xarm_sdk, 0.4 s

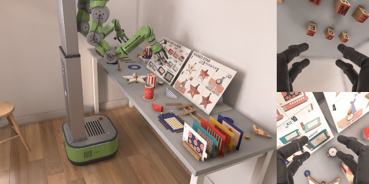R 498 -384 184, 52 -23 -82, -56 -82 -12, 55, tips 18 -35 146, 18 36 147, -18 36 147, -18 -36 147. L 509 451 110, 49 30 -82, -37 92 11, 56, tips 18 36 147, 18 -36 147, -18 -36 147, -18 36 147. Base. Camera -400 -1854 763, 38 81 -44, 91 -41 4
right.set_servo_cartesian([498.0, -384.4, 184.1, -171.6, -33.6, -38.9])
right.set_gripper_position(373)
right.move_thumb(18.4, -35.5, 146.4)
right.move_index(18.4, 35.9, 146.7)
right.move_middle(-18.4, 35.9, 146.7)
right.move_ring(-18.4, -35.9, 146.7)
left.set_servo_cartesian([509.4, 451.4, 109.7, 172.4, 34.1, -162.3])
left.set_gripper_position(375)
left.move_thumb(18.4, 35.9, 146.8)
left.move_index(18.4, -35.7, 146.7)
left.move_middle(-18.4, -35.7, 146.7)
left.move_ring(-18.4, 35.8, 146.7)
base.move(0.0, 0.0, 0.0)

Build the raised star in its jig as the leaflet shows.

right.set_servo_cartesian([498.8, -383.3, 184.1, -171.7, -33.6, -38.8])
right.set_gripper_position(377)
right.move_thumb(18.4, -35.7, 146.4)
right.move_index(18.4, 36.2, 146.7)
right.move_middle(-18.4, 36.2, 146.7)
right.move_ring(-18.4, -36.2, 146.7)
left.set_servo_cartesian([599.8, 405.7, 108.7, 174.3, 30.2, -168.6])
left.set_gripper_position(376)
left.move_thumb(18.4, 36.6, 146.8)
left.move_index(18.4, -36.4, 146.8)
left.move_middle(-18.4, -36.4, 146.8)
left.move_ring(-18.4, 36.4, 146.8)
base.move(0.0, -0.1, 0.0)
